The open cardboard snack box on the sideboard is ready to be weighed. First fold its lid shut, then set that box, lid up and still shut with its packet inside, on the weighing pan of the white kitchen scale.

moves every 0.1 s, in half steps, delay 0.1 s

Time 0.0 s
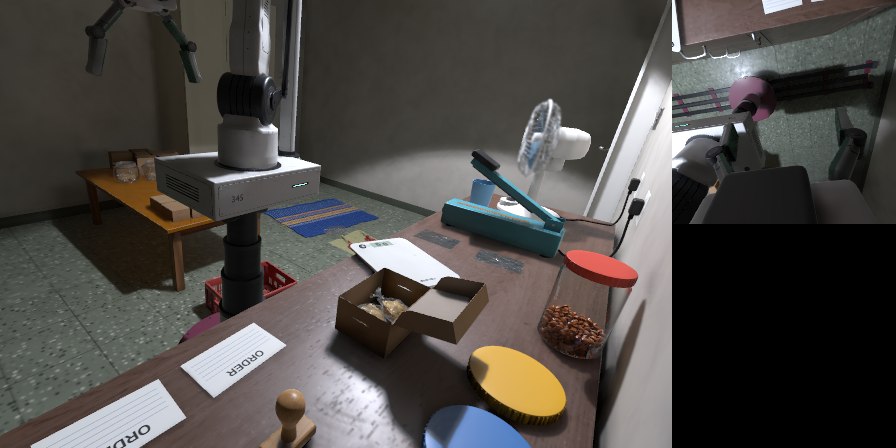C522 R427505393500600500437500422126e441404513

hold
R510502497500504500500
R526508492499508503460
R550514483500516504460
R577522474500526507460
R606530464500536507460
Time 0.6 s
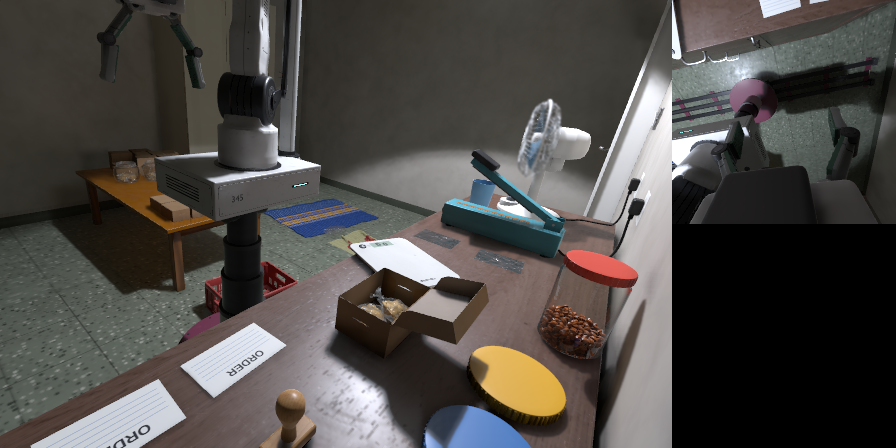C522 R432506392498600500433499425108e440404512

R632538457499544510460
R650544451499548510468
R657546447498552513500
R661546447497552511500
R661546447497554511500
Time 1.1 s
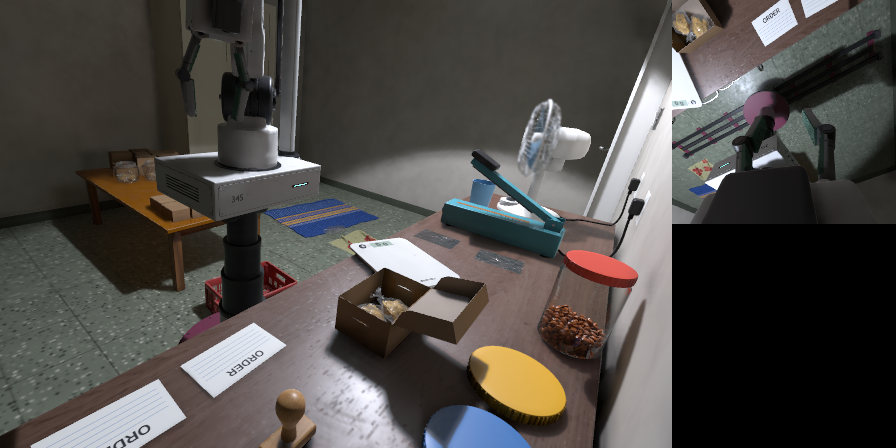C522 R458514383490600501414492449055e440403498

R664546448497554511500
R663548446499554510500
R664548448499554510500
R661548447499554510500
R659548448498554513500
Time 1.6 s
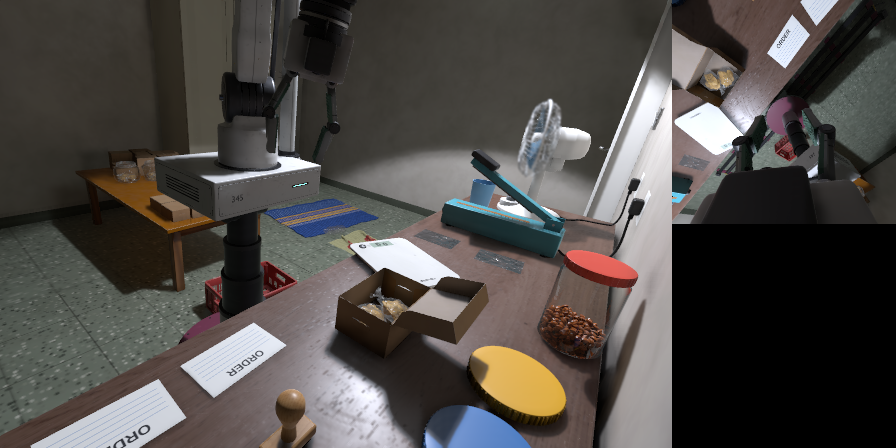C522 R493524371482598505402483488055e454408469

R659550448498554513500
R657554449498552513500
R656558450499552510500
R649560454499550510500
R641564456499548510500
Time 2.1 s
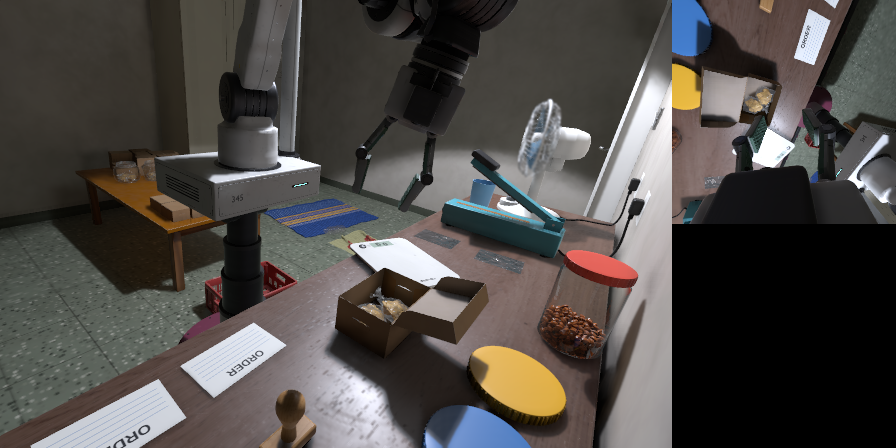C522 R524535361476596512406474523055e475422447

R631568459499546510500
R625572461499546510500
R611576464498544508500
R598576469498540508500
R574568476497532506500
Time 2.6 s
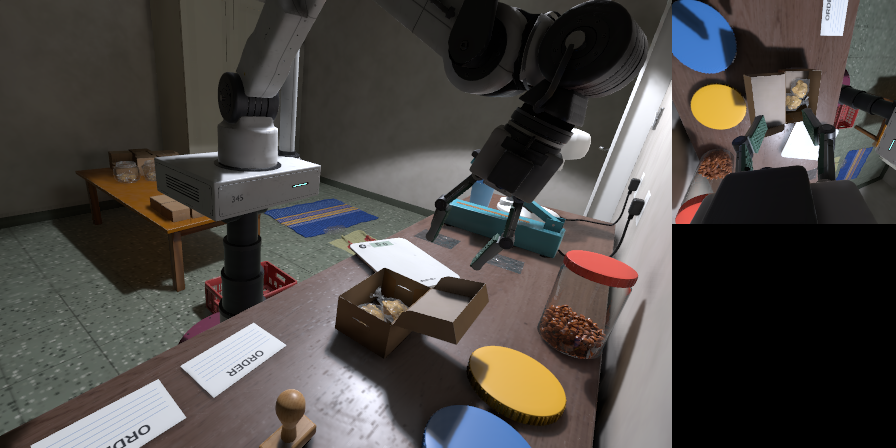C522 R548549353474595519420468551055e492442432

R551554485499522505500
R530536492499514503500
hold
R506508499
hold
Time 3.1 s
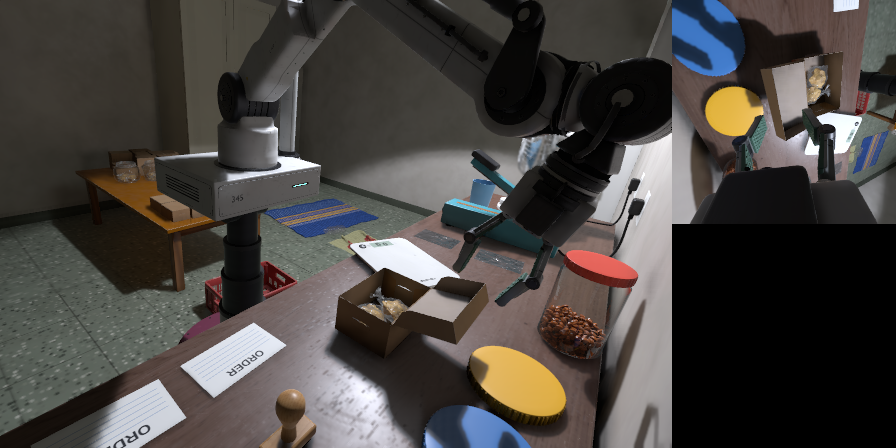C522 R555556351473594521427466559055e497451428

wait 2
R499502498
R497514499
R497530499
R496550500
R496564500
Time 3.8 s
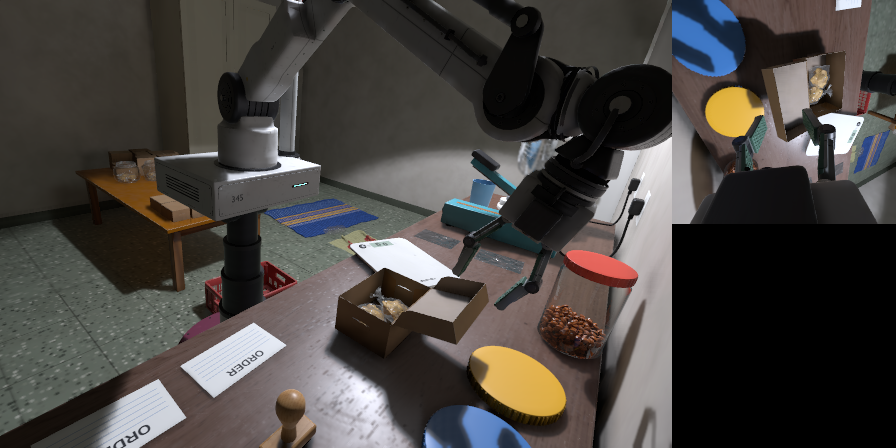C522 R555558351474594521427466559055e498452428

R494570501
R491568505
R484554512
R478536517
R472512520
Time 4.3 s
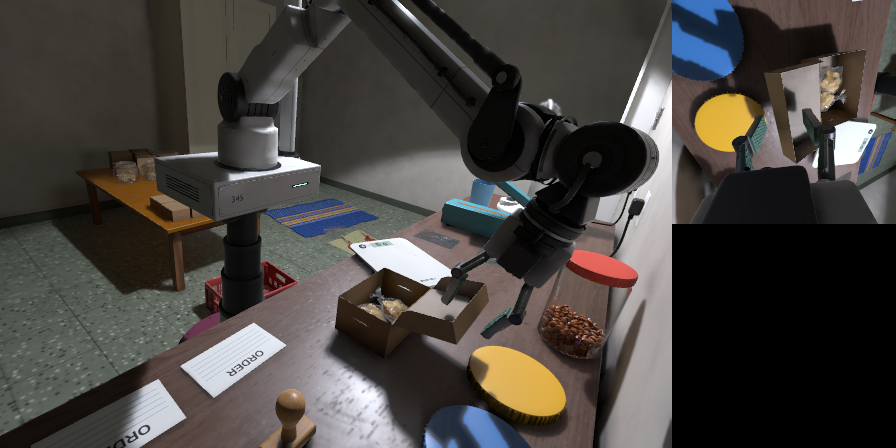C522 R553571352474594521427466559055e499456425

R472490520
R479468516
R485452513
R485442513
R478436517500502500500
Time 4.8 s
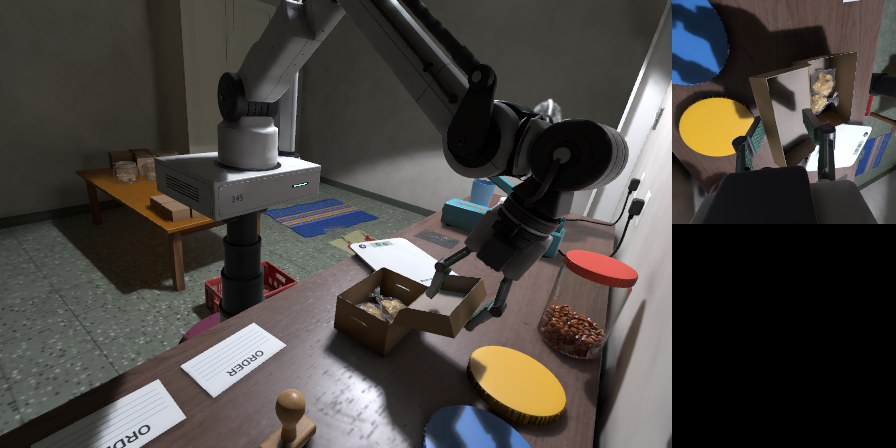C522 R549567355474594521427466559055e496450428

R467436526498502497500
R454436536493500492500
R440444548490500487500
R430456559487500485500
R423476563486500483500
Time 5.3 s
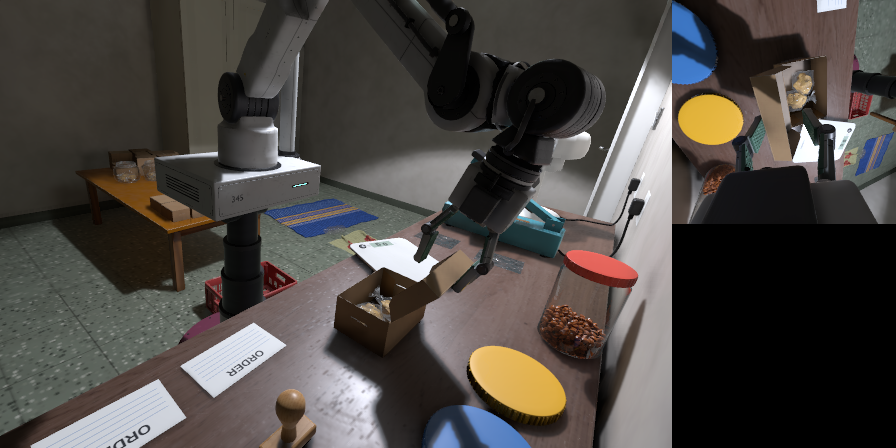C522 R542556360477596519426470560055e489438435

R419496565485500481500
R421516564485500481500
R425534562485500481500
R432548555486500483500
R442560547488500484500
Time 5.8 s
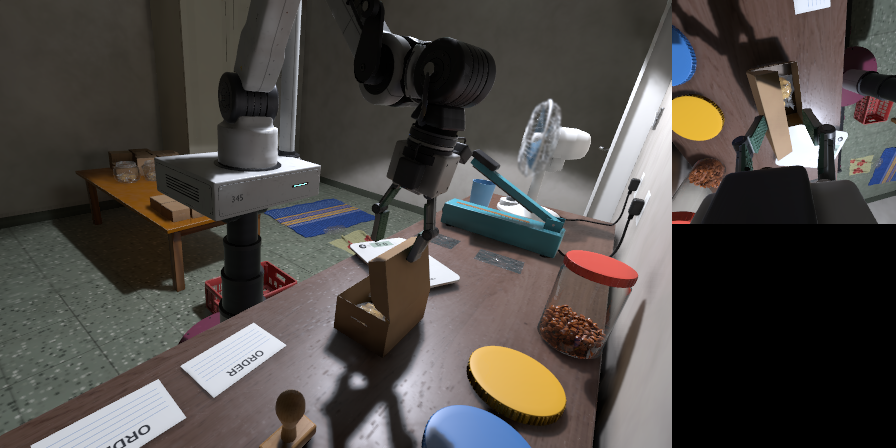C522 R527556373490599508423487563055e476422448

R456562536489500485500
R468562528491500489500
R478556517493500492500
R485550511
R491544505
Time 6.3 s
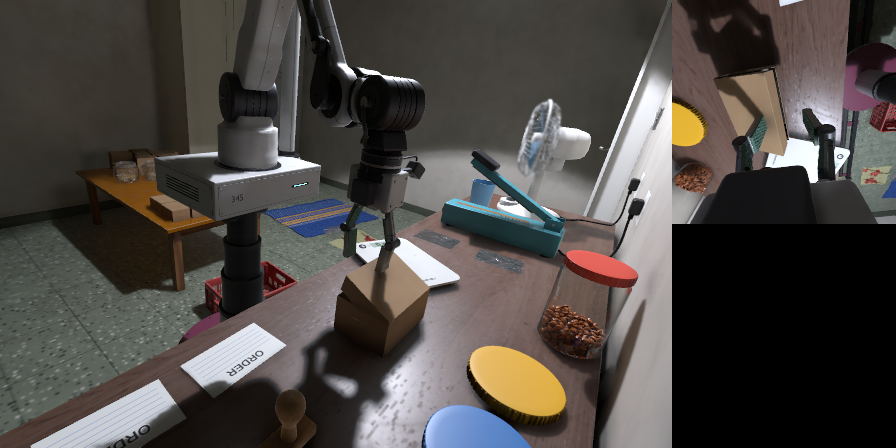C522 R518567380499600501422499563055e472420449

R496538505
R497530502
R498520501
hold
hold
